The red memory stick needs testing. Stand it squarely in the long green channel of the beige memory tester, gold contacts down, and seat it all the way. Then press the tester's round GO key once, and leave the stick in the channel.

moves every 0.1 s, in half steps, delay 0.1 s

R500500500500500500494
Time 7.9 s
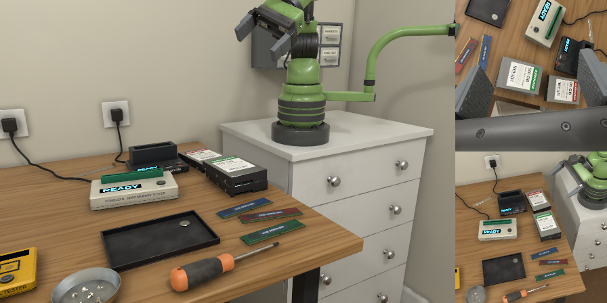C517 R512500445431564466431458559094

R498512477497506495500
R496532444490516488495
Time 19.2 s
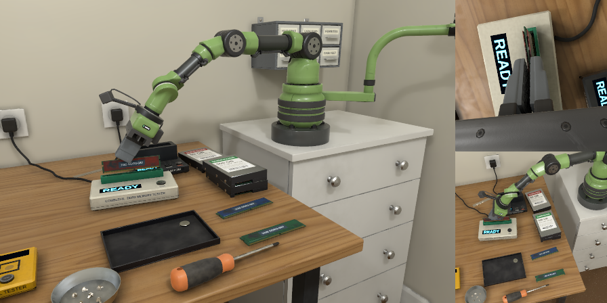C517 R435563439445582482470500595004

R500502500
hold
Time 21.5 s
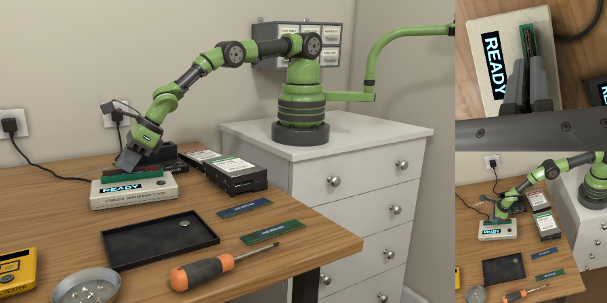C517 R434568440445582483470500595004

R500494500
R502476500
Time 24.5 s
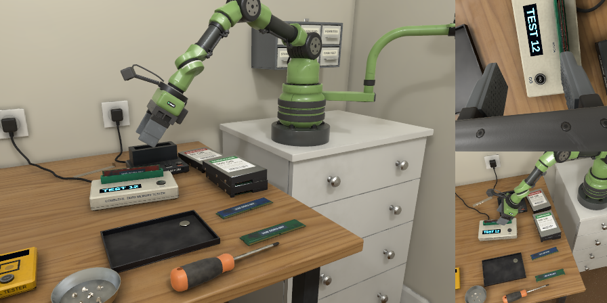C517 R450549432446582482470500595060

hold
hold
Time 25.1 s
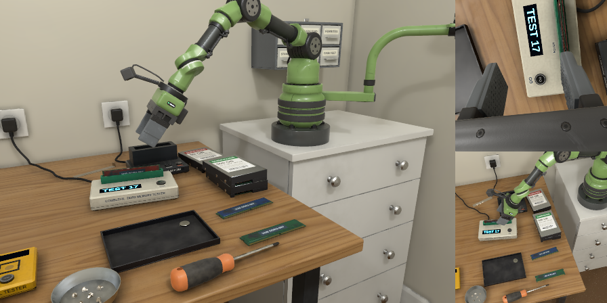C517 R450549432446582482470500595060

hold
hold
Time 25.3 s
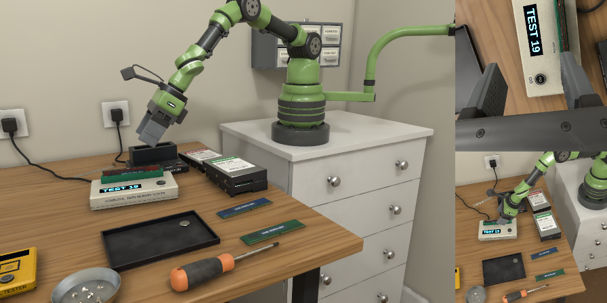C517 R450549432446582482470500595060

hold
hold
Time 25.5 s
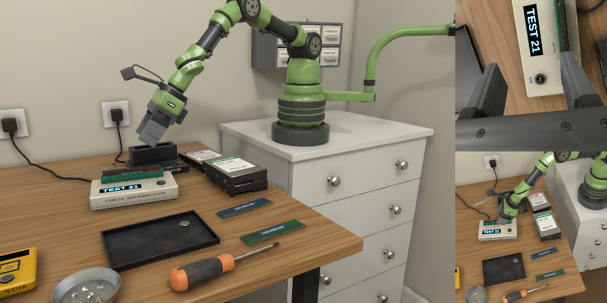C517 R450549432446582482470500595060

hold
hold
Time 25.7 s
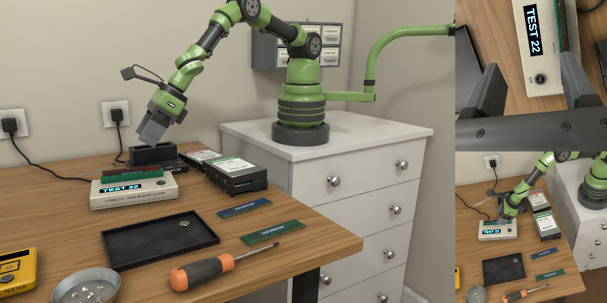C517 R450549432446582482470500595060

hold
hold
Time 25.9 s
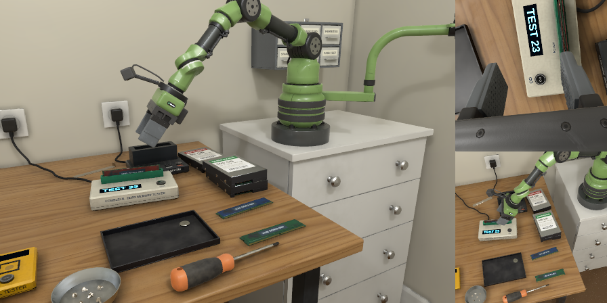C517 R450549432446582482470500595060

done
